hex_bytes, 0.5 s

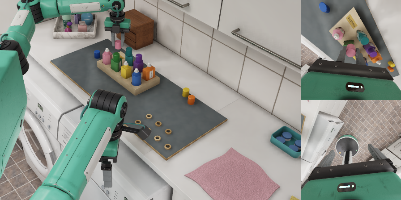R -81 796 697, 0 100 0, -3 0 -100, 110. L -120 932 1560, 0 100 0, 99 0 -11, 30. Base. Camera 1101, 2 63 78, 100 -3 0

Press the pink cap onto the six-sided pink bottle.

8008008008008008000008E858D877800800800FEF800800800
